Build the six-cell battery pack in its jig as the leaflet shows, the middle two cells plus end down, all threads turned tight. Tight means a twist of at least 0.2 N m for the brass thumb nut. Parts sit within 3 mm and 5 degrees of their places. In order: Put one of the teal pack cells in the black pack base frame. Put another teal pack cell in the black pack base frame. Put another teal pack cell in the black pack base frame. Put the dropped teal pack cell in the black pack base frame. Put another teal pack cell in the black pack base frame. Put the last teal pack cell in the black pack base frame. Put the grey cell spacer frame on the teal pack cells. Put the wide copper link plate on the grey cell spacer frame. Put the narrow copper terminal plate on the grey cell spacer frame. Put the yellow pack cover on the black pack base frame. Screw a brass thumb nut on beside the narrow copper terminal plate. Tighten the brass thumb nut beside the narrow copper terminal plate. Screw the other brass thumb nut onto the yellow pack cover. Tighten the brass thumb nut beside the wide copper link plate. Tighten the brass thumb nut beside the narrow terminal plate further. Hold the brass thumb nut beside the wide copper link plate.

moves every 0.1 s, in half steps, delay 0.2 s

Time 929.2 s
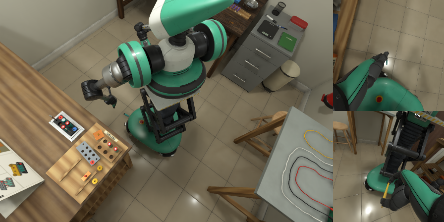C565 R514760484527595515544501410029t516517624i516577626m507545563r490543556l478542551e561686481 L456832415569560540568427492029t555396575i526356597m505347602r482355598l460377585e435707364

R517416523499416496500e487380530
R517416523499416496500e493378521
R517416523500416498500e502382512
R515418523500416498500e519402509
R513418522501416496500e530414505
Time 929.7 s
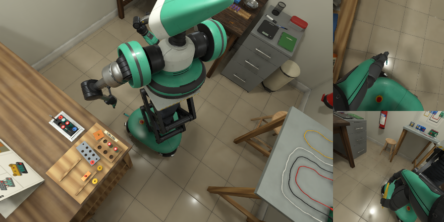C565 R517739491510595530593501465029t516517624i516577626m507545563r490543556l478542551e560657488 L456832415569560540568427492029t555396575i526356597m505347602r482355598l460377585e435707364

R510418524501416496500
R508414526500416498500
R506414523500416498500
R506410525500414498500
R504412525500414498500
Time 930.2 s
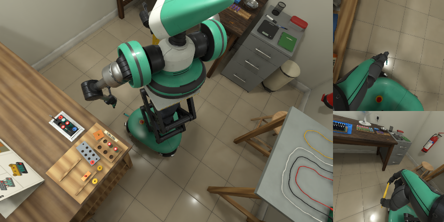C565 R518720496490595529595500532029t516517624i516577626m507545563r490543556l478542551e569639489 L456832415569560540568427492029t555396575i526356597m505347602r482355598l460377585e435707364

R504414525500414498500e618466482
R502420525502416498500e625478475
R502424525502418500500
R499432520500424500500
R499442518500430500500
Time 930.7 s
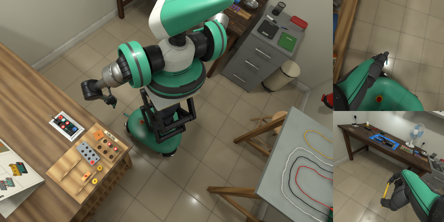C565 R518698503473595514545500589029t516517624i516577626m507545563r490543556l478542551e597627486 L457832415569560540568427492029t555396575i526356597m505347602r482355598l460377585e434707364

R498454514500434500500
R496460512502440500500
R496464512502444500500
R496468512500448500500e533514483
R496474510500452500500e527510486 L500500500
